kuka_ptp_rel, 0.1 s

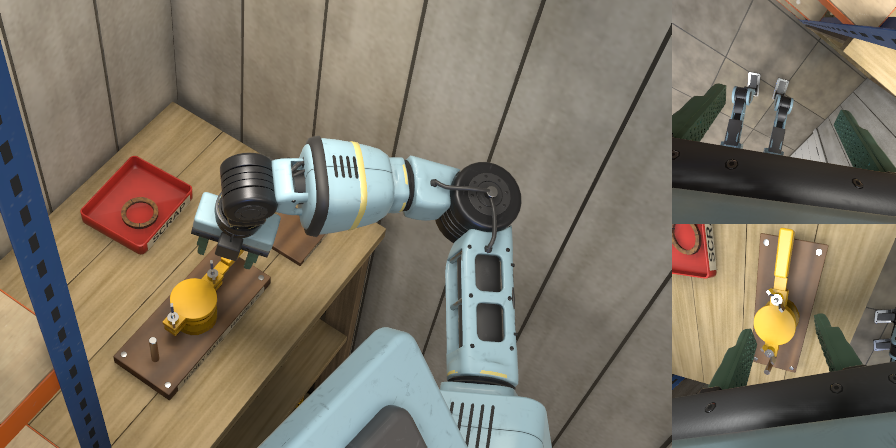R joints 12 106 30 104 98 -89 111, 463 -506 1018, 18 -11 -98, -98 -2 -18, 60. L joints 146 6 -86 88 -65 97 -96, 430 -40 1075, 0 0 -100, 0 -100 0, 110. Torso joints 357. Base. Camera 238 244 2231, 5 -57 -82, -97 -21 8

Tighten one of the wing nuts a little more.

END
